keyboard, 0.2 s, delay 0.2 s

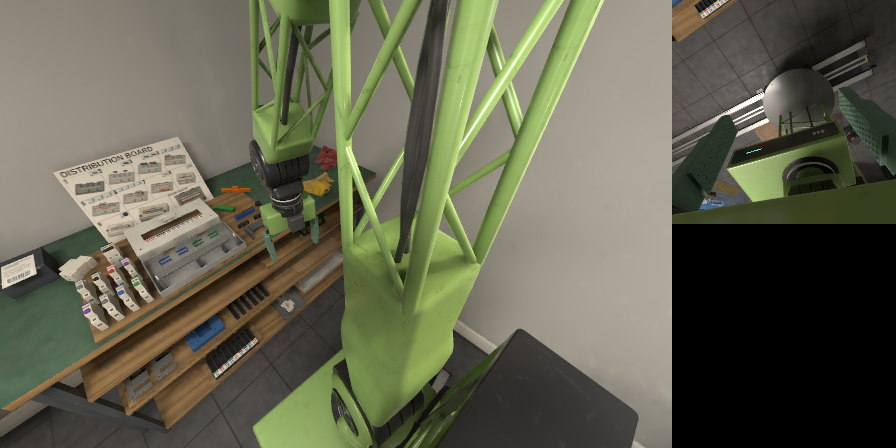R -104 461 415, 0 100 0, 84 0 55, 104. Base. Head -39 43. Camera 709, 0 68 73, 100 0 0

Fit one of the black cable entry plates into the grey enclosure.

> f2
